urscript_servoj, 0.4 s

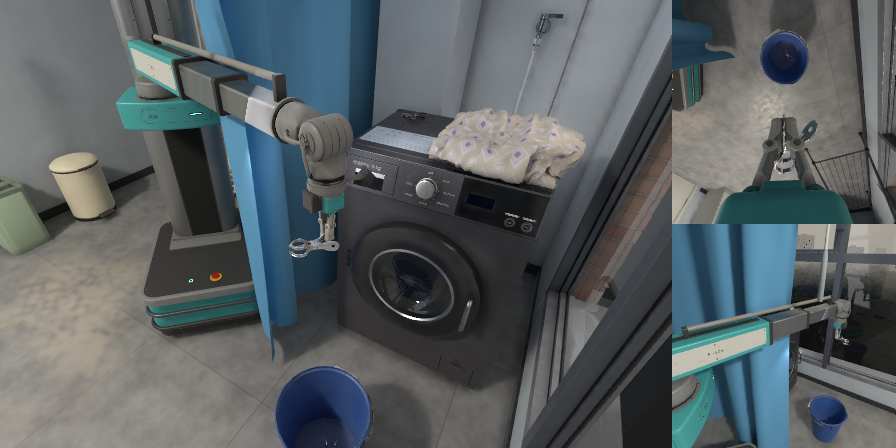R joints -26 182 200 0 -90 -87, 823 383 880, 1 0 -100, 92 40 0, 1. Torso joints 576. Camera 1363 263 1292, -79 20 -57, 24 97 1
servoj([-0.4612, 0.182, 0.200, -0.0029, -1.5661, -1.5213])
rq_move(252)
set_torso([0.576])

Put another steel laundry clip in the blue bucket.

rq_move(255)
set_torso([0.528])
